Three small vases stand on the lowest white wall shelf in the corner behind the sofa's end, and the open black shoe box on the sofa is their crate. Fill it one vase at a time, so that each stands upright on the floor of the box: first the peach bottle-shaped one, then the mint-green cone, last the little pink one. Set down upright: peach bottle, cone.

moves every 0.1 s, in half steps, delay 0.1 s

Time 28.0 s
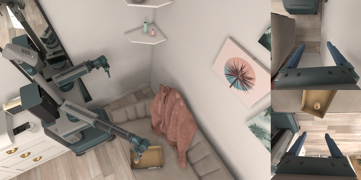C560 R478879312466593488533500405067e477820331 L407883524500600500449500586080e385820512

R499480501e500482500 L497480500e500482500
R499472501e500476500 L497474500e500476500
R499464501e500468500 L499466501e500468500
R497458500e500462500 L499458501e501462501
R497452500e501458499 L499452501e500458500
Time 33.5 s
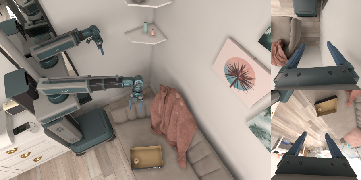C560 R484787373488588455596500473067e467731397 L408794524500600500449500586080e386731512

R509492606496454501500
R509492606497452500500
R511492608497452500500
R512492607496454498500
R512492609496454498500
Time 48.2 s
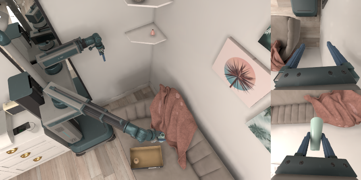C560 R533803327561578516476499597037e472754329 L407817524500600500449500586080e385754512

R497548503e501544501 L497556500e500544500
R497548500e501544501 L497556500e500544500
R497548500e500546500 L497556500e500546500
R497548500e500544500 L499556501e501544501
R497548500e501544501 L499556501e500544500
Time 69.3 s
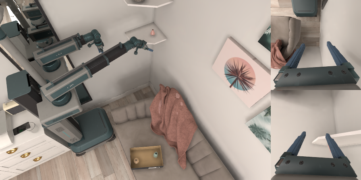C560 R519790530550575543434500575072e467743484 L407806524500600500449500586080e386743512

R498496615501492499500
R499496610501494499500
R501496598501494499500
R503496579500494500500
R505496555
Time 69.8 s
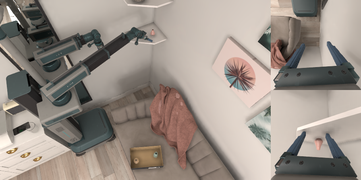C560 R519790559548575546430501571072e471743510 L407806525500600500449500586080e385743512

R507496537
R506494519
R504494507
hold
R499496499
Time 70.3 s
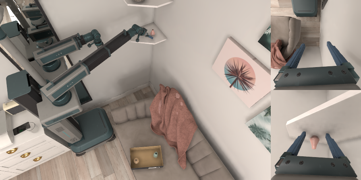C560 R521790566547575547429501571072e474743518 L407806525500600500449500586080e385743512

R499496499
hold
hold
hold
R499496496
R499496493
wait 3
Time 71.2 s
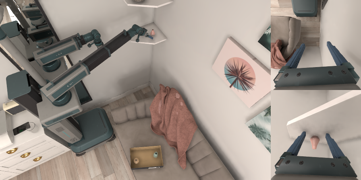C560 R521790566547575547429501571072e474743518 L407806524500600500449500586080e385743512

R514494512503498500500
R529492525504498499500
R536492532
R533494532
R525494526
R516496518
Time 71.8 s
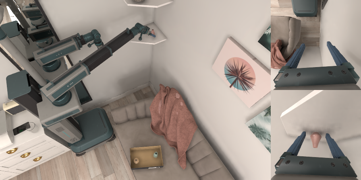C560 R528789572547574548428500570072e481743523 L407806525500600500449500586080e385743512

R508496509
hold
R499494499501500499494
R497494497
hold
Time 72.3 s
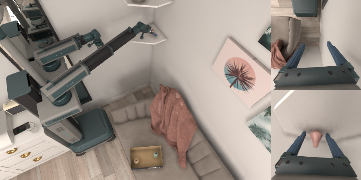C560 R530789575547573549429500570072e483743526 L407806525500600500449500586080e385743512

hold
R499496499500500500494
hold
R499496499500500500494
hold
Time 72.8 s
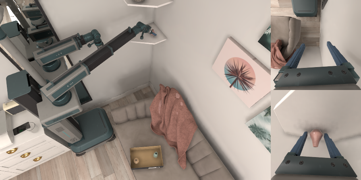C560 R530789575547573549429500570055e483743526 L407806525500600500449500586080e385743512

R497496497500500500494
hold
R499496499500500500494
hold
R499496499500500500494
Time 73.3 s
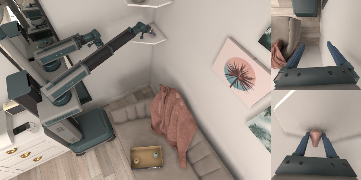C560 R530789575547573549428500570045e483743526 L407806525500600500449500586080e385743512

hold
R497494497500500500494
R497490497503500497500
R496484496506500495500
R493478493509500492500
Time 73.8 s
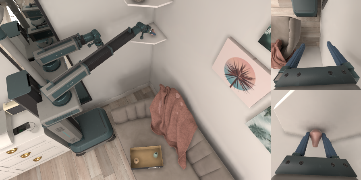C560 R530789575548572549429500570044e483743526 L407806525500600500449500586080e385743512

R490474490510500490500
R491474487510500490500
R489480485507500493500
R492488491
R496492496501500499500
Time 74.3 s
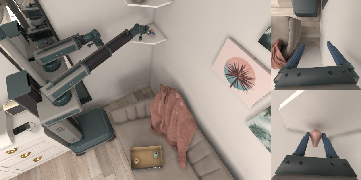C560 R528784572553565554429500570044e477743520 L407806524500600500449500586080e385743512

hold
hold
R492496477500502500500
R486496453500504500500
R487496425500506500500
R492496406500508500500
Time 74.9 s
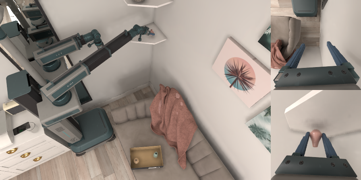C560 R526784566554565554430500571044e474743512 L407806525500600500449500586080e385743512

R497496391500510500500
R502496385500512500500
R504498384500514500500
R504498384499514501500
R504498381499514501500
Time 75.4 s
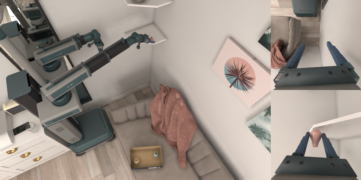C560 R526784537559565548438500578044e470743489 L407806524500600500449500586080e385743512

R505498383500514500500
R505498383500514500500
R504498381499514501500
R504498384499514501500
R503498383497514500500
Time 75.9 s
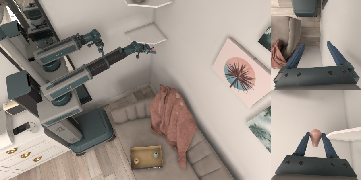C560 R528784509564565541447499585044e467743470 L407806524500600500449500586080e385743512

R503498383499516501500
R503498383499516501500
R503498383499516501500
R501498384499516501500
R500498383499516501500
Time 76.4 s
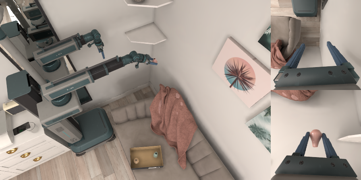C560 R529785478568566531459500591044e463743448 L407806524500600500449500586080e386743512

R498498384499516501500
R498500384499518501500
R497500382499518501500
R497500382500516500500
R495498384500516500500
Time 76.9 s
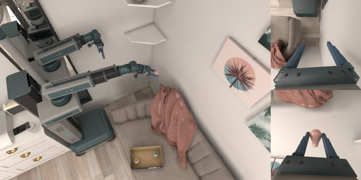C560 R529785447571567520473500596044e460743427 L407806524500600500449500586080e386743512

R494500382499518501500
R494500382499518501500
R493500381500518503500
R491500382500520503500
R491500382499520501500
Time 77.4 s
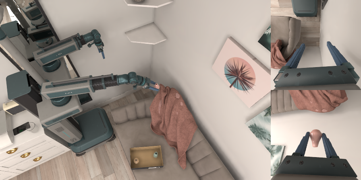C560 R528786416572568509488500599044e457743407 L407806524500600500449500586080e386743512

R490500384499518501500
R488500385500518503500
R488500385500520503500
R487500384499520501500
R485500385499520501500
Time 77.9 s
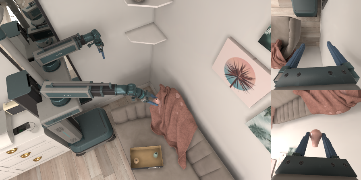C560 R525787382571570495507500600044e455743385 L407806524500600500449500586080e386743512

R485500385500520503500
R484500383500520503500
R481500383500520503500
R481500386500520503500
R480500385500520503500
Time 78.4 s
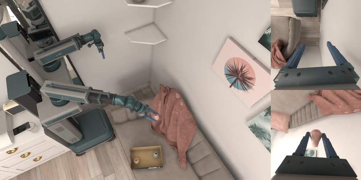C560 R521788354568571484523500597044e454743370 L407806524500600500449500586080e386743512

R480500385500522503500
R478500392500520503500
R478500397500520503500
R480500412501518501500
R483500426501514501500
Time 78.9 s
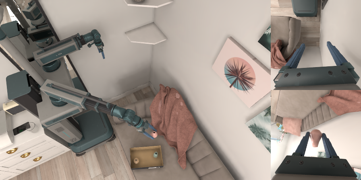C560 R516789322562573471542500591044e454743348 L407806524500600500449500586080e386743512

R486498444499510501500
R490498460499508501500
R494498479
hold
hold
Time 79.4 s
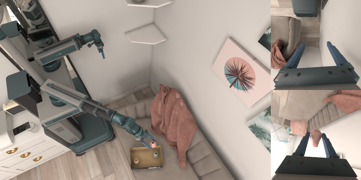C560 R513789311559574467548500588044e454743342 L407806524500600500449500586080e386743512

R497496503
hold
hold
R497496503
R497496506
